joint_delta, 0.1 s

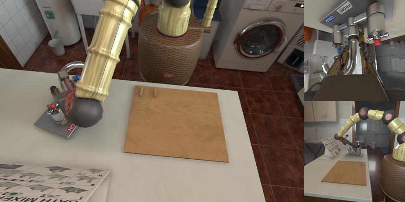R joints 21 41 25 63 -49 89 -42, 523 -407 154, -65 -56 -51, 65 -76 0, 36. Torso joints 205. Camera 952 -96 686, -60 1 -80, -5 100 5

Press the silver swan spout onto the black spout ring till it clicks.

R491504492491506514495500
